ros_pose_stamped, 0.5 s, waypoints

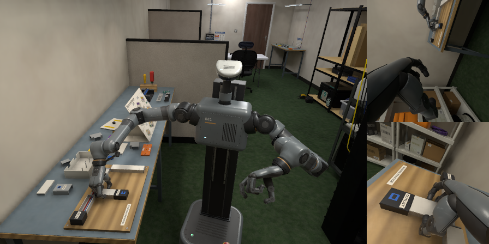R 524 -460 845, -4 27 -96, 100 10 -2, 21, tips 18 21 107, 26 71 109, 6 46 62, -14 43 56. L 561 199 1041, 63 -4 -77, -9 99 -13, 35, tips 17 -11 112, 27 -82 114, 6 -44 75, -13 -40 67. Base. Camera 1230 132 1626, -87 -27 -42, -30 95 2
right_pose: {position: {x: 0.5239, y: -0.4603, z: 0.8449}, orientation: {x: -0.667, y: -0.732, z: -0.087, w: 0.107}}
right_gripper: {position: 0.0209}
right_thumb: {thumb_x: 0.0177, thumb_y: 0.0209, thumb_z: 0.1072}
right_index: {index_x: 0.0262, index_y: 0.0712, index_z: 0.1088}
right_middle: {middle_x: 0.0056, middle_y: 0.0456, middle_z: 0.0623}
right_ring: {ring_x: -0.0136, ring_y: 0.0432, ring_z: 0.0556}
left_pose: {position: {x: 0.5605, y: 0.1989, z: 1.0411}, orientation: {x: -0.066, y: 0.939, z: -0.045, w: 0.335}}
left_gripper: {position: 0.0349}
left_thumb: {thumb_x: 0.0165, thumb_y: -0.0115, thumb_z: 0.1124}
left_index: {index_x: 0.0270, index_y: -0.0817, index_z: 0.1140}
left_middle: {middle_x: 0.0056, middle_y: -0.0440, middle_z: 0.0752}
left_ring: {ring_x: -0.0131, ring_y: -0.0403, ring_z: 0.0669}
base: {forward: 0.0000, left: 0.0000, turn_left: 0.000}

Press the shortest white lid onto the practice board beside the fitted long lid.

right_pose: {position: {x: 0.5240, y: -0.4600, z: 0.8297}, orientation: {x: -0.668, y: -0.732, z: -0.084, w: 0.109}}
right_gripper: {position: 0.0057}
right_thumb: {thumb_x: 0.0197, thumb_y: 0.0410, thumb_z: 0.1007}
right_index: {index_x: 0.0242, index_y: 0.0522, index_z: 0.1005}
right_middle: {middle_x: 0.0056, middle_y: 0.0446, middle_z: 0.0633}
right_ring: {ring_x: -0.0134, ring_y: 0.0424, ring_z: 0.0560}
left_pose: {position: {x: 0.5610, y: 0.1989, z: 1.0408}, orientation: {x: -0.066, y: 0.939, z: -0.045, w: 0.335}}
left_gripper: {position: 0.0347}
left_thumb: {thumb_x: 0.0166, thumb_y: -0.0114, thumb_z: 0.1124}
left_index: {index_x: 0.0266, index_y: -0.0821, index_z: 0.1139}
left_middle: {middle_x: 0.0056, middle_y: -0.0438, middle_z: 0.0756}
left_ring: {ring_x: -0.0131, ring_y: -0.0403, ring_z: 0.0670}
base: {forward: -0.0001, left: 0.0000, turn_left: -0.001}
